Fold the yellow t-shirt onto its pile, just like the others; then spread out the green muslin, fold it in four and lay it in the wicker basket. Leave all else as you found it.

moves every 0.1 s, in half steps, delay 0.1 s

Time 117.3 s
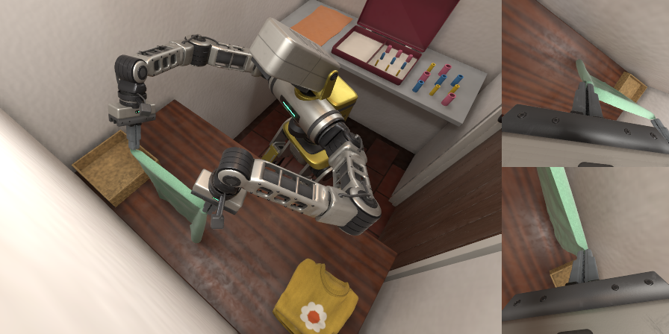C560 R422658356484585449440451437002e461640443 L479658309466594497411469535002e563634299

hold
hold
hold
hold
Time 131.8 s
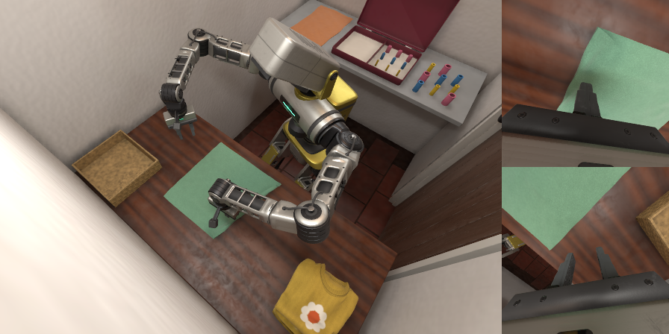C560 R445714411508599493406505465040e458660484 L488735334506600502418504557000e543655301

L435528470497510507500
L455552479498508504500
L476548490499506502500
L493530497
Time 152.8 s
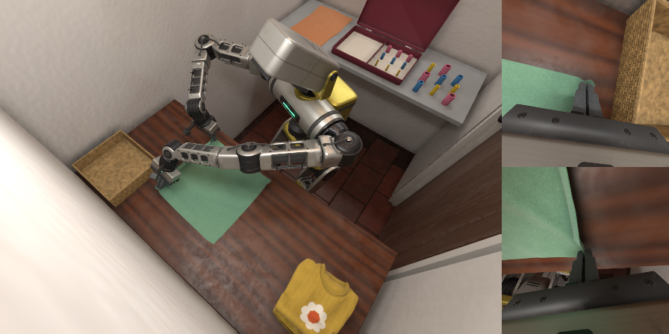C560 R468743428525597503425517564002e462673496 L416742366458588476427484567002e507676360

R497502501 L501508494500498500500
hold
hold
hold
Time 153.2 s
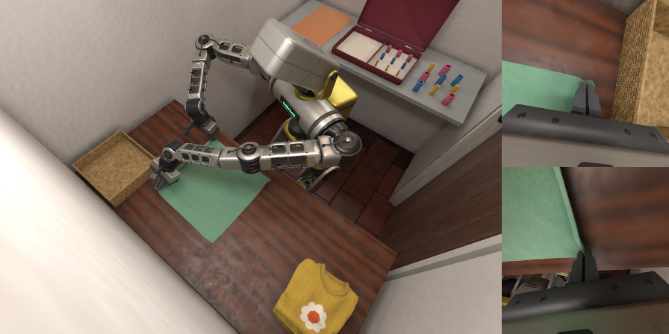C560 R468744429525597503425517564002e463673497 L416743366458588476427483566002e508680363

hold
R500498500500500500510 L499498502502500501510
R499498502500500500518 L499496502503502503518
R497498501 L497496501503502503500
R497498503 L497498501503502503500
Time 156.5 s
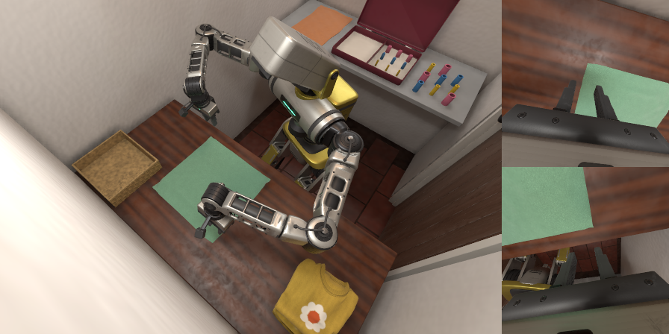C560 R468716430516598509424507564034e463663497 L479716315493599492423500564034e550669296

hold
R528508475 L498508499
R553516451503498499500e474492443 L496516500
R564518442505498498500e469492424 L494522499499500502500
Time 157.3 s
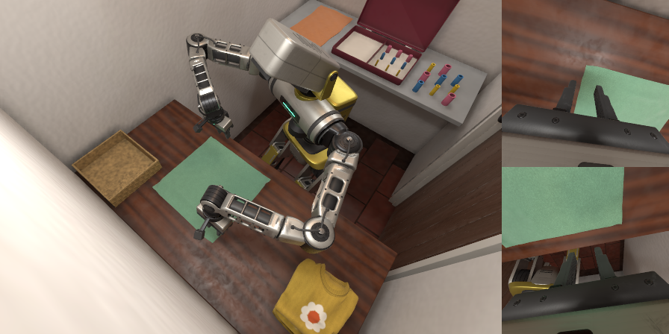C560 R483720416517598514423505564034e456663478 L477720315493599492423500564034e549672296

R564518442 L494520499
R563518444503500497500 L493520501
R563520444505500498500 L493518501
R562520442504500500500 L494518499499500502500
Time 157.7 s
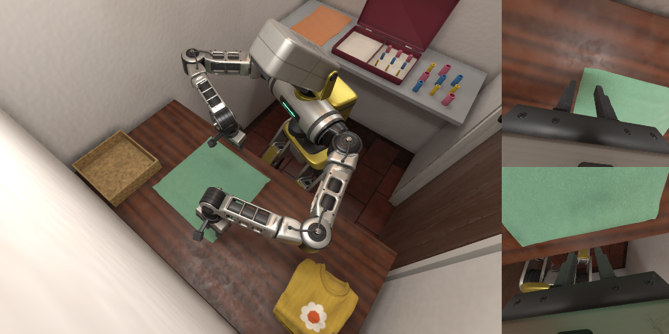C560 R497724404518597517423503564034e454665458 L476724315492599490423500564034e548673297

R562518442503500499500 L494520499
R563518444503500499500 L494520499
R563518444505500498500e531510413 L494518499
R564518442 L494518499499500502500
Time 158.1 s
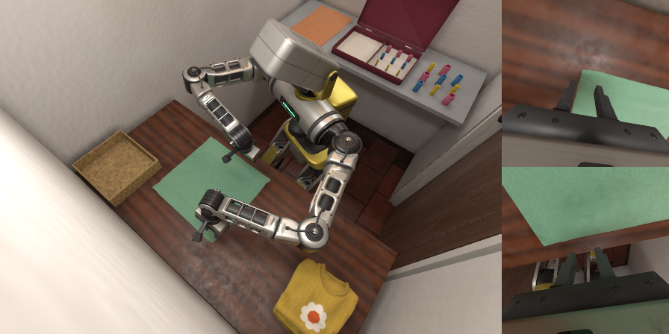C560 R511729391519596521423501564034e458668437 L475729315492599490423500564034e547675298

R560522445503500499500 L493522501
R550548460 L492548503
R534570477 L492570503
R517558490 L496560500
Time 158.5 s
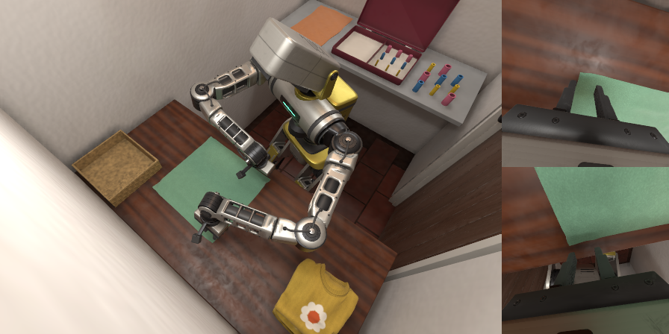C560 R524735380520595524423500564034e466673421 L473735315491599490423500564034e546678299

R506534496 L500534500
R500522500 L500524500
R499520502500498500500 L500522500
R497514501 L500514500
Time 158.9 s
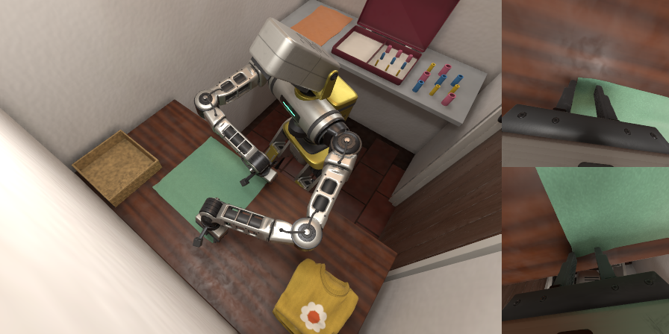C560 R526744379520595524423500564034e468678419 L473745315491599490423500564034e546682300

R500504500
hold
hold
R497504501500502500497 L499502502498500499497
R497504503500502500490 L497502503498500499491
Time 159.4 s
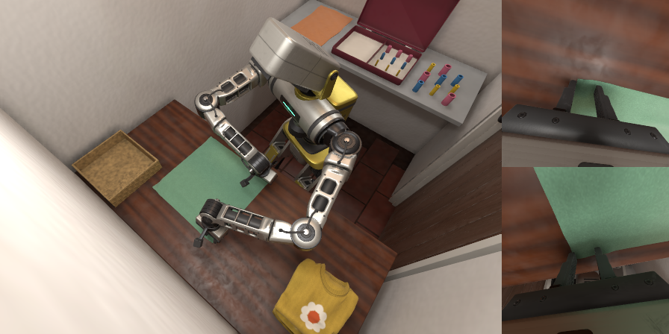C560 R526746379520595524423500564034e468679419 L472746315491599490423500564034e546683300

R495504502 L497502503500500500500
R494504504500500500497 L497502503502500501497
L497502503
R496504505502500501495 L495502502500500500495
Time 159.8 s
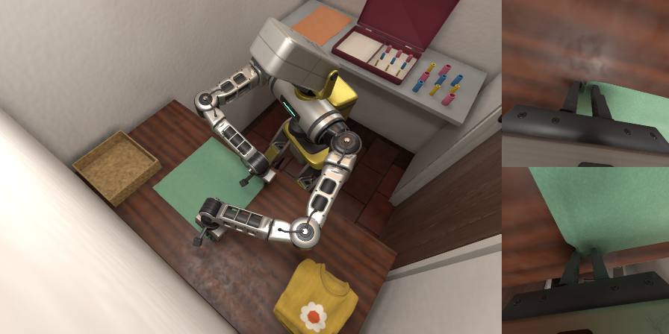C560 R525746379520595523423500564022e468679420 L472746316491599489423500564022e545683300

R495504507 L495502502
R493504506500500500496 L497502503500500500495
L497502503
R496504505502500501496 L495502502500500500497
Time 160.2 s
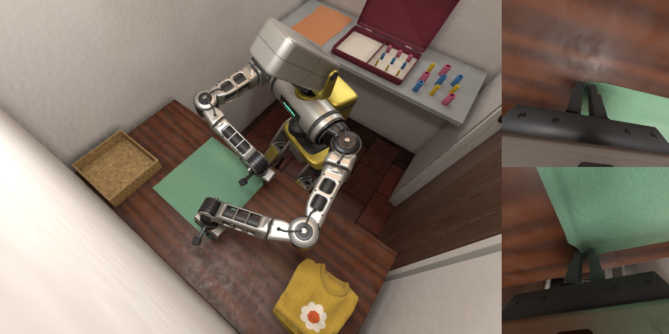C560 R524746380520595523423500564013e467679421 L471746317491599489423500564012e544683301

R495504507 L495502502
R495504507502500501497 L495502502500500500497
R493504506 L495502502
R496504505500500500504 L497502503500500500504
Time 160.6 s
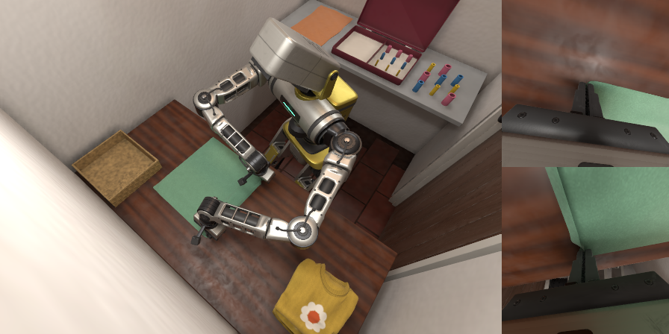C560 R524746381520595524423500564003e467679421 L470746317491599489423500564003e543683301

hold
hold
R498504504502500501495 L498502499500500500495
hold
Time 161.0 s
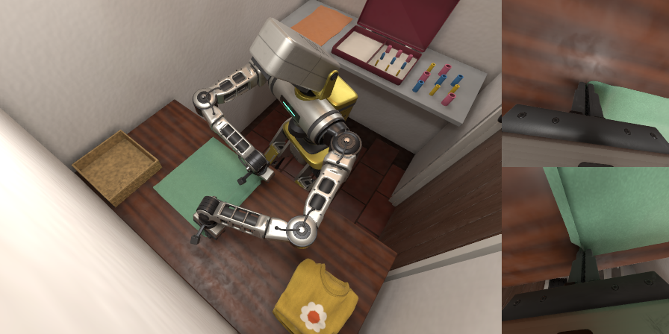C560 R523746381520595523423500564003e466679422 L470746318491599490423500564004e543683302

hold
hold
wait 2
R490476509499500497500 L491474507498500504500
R482448516495500496500e475466533 L484446513498500506500
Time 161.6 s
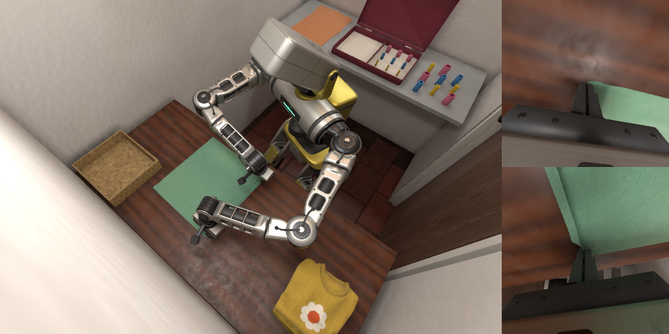C560 R523746381520595523423500564002e466678422 L470746318491599490423500564002e543683302

R478436521493500495500 L477432518497500507500
R475440522493500495500 L475436522497500507500
R470444524493500495500 L472442525497500507500
R469446528493502495500 L469446528498500506500
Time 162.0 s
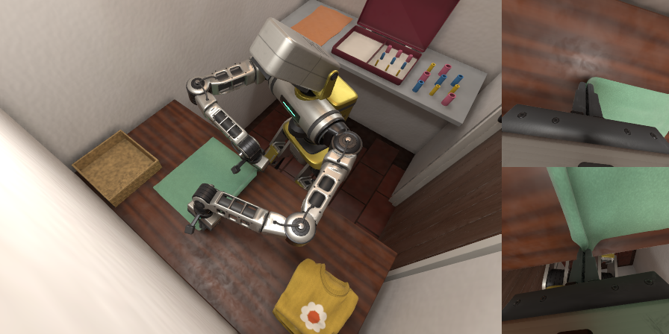C560 R518732386523596518424506564002e461672430 L465732322486598487423497564002e540678302

R465450531493502495500 L465450531498500506500
R463456532493500495500 L463454532497500507500
R460462533493500495500 L459460535499500508500
R458466537495502496500 L458466537499500508500
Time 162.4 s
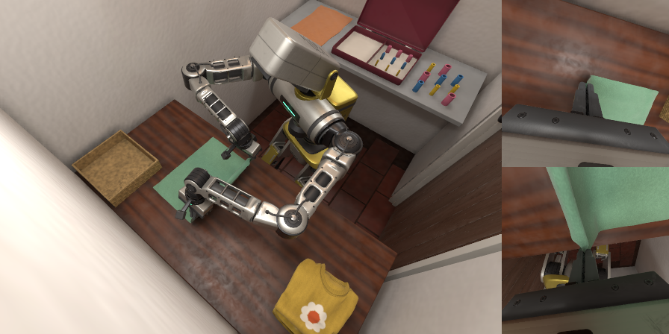C560 R510722392527596513425512564002e456667444 L457722329481597485424495564002e534673306

R458472538495502496500 L456472538497500507500
R455478539493500495500 L455476539497500507500
R452484541493500495500 L452482541497502507500
R452490541493502497500 L452490541497502507500
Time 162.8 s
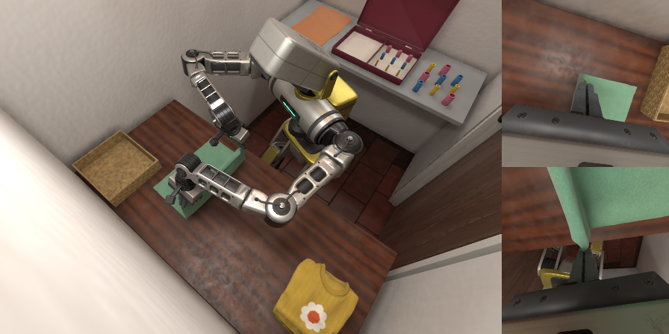C560 R500716401530595508426518564002e454665460 L448716337476596484424492565002e526670313

R452498541e506500572 L452498541497500507500
R452504541e508500562 L452504541498500510500
R452512541499500502500e511502555 L452510541498500510500
R453518539 L455516539497500507500
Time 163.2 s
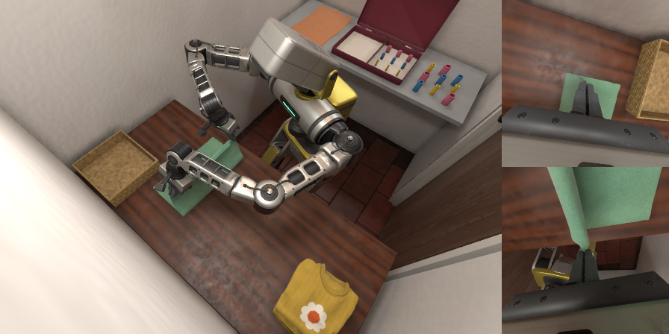C560 R491715408531595505426521565002e455665475 L438715345472594482425490565002e519669323

R456524538497500501500 L457524540497500507500
R456530536497500501500 L458528538499500508500
R459536535499500502500 L459534535499500508500
R462540534498500504500 L462540534497502507500
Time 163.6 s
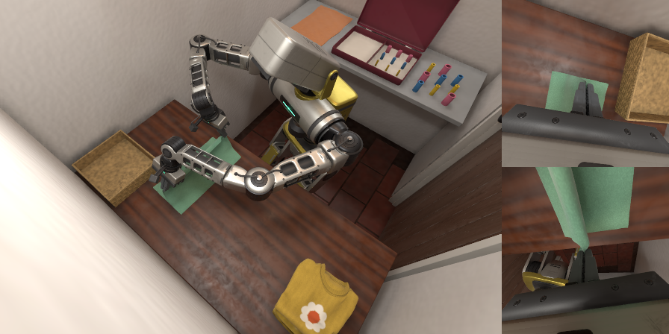C560 R481720417530595503426521564002e458668487 L429720354467592481425487565002e513671334

R465544531 L465544531497502507500
R466548529497500501500 L466548529497500507500
R469552526497502501500 L470552524497500507500
R475556522497502503500 L475554524497500507500
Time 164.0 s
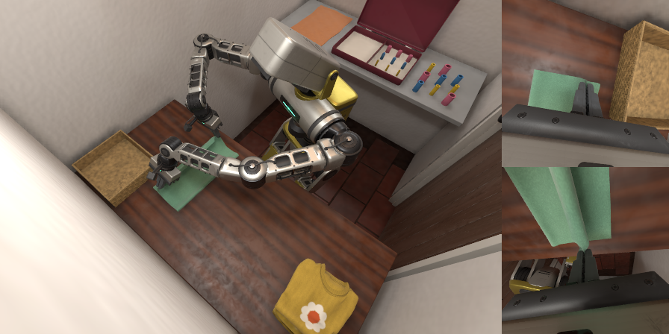C560 R473731424529596502426521564002e461671494 L420731361462590479426485566002e509676346

R479556519 L477554518499500508500
R482554516 L480552516499500508500
R488534508499500502500 L490534509
R497512503
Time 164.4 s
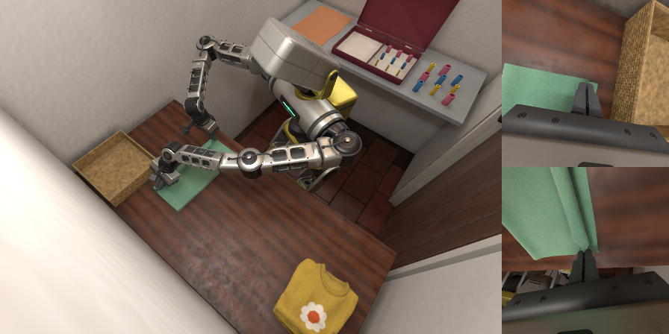C560 R469742428528596500426521564002e464675498 L416741365458588477427482566002e508681358

hold
L500500500
R501496498 L500498500
R510484491 L503488497
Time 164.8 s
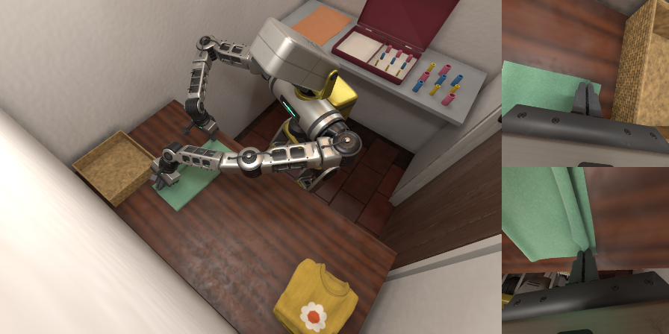C560 R468744428527596500426520564002e464676498 L416743365457587477427482566002e508682360

R520470484e493486491 L508476492
R523462482e492484488 L508472491
R520468484e493486491 L508476492
R510494496e498500495 L503494499
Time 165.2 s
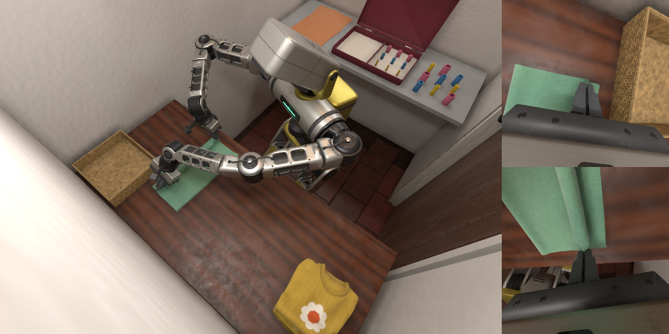C560 R472737425526596500426520564002e463674496 L417738364457587477427482566002e508680354

R498522504e501508498 L497516503
R492536509 L493528506
R492536509 L492528508
R495522507
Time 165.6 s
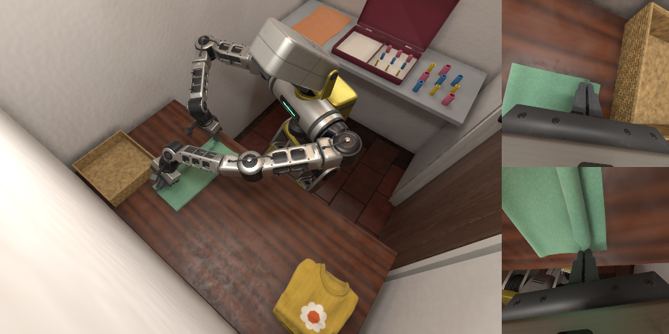C560 R471742426527596500426520564002e463674496 L417741364457588477427482566002e508681355

L499506502
hold
hold
R500500500503500503510 L498498499501500503510
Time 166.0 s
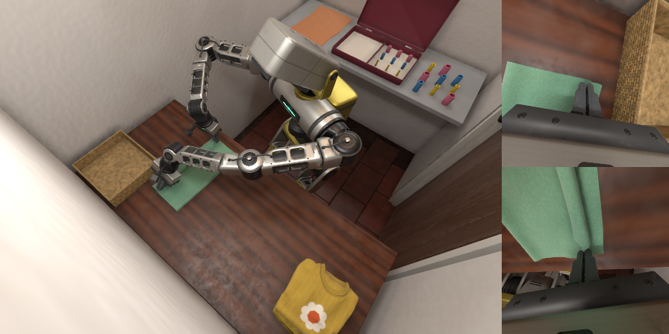C560 R471743426527596500426520564002e463675496 L416742365457587477427482566002e508682358

R497500501507498509518 L497498501501502503518
R497498501509498510500 L497498501503502503500
R497498503509498510500 L497498503505502504500
R487500510511498511500 L490498509505502509500
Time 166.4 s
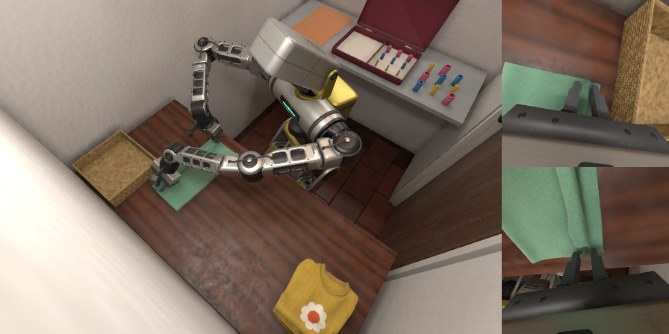C560 R471743427521598505425513564020e462675495 L416742365455587479428479566020e508682356

R480502517510498513500 L483498519505502513500
R476502520510500513500 L480500522507504514500
R475502522511500511503 L480498522509504515503
R474502519511498511500 L481498520509504515500
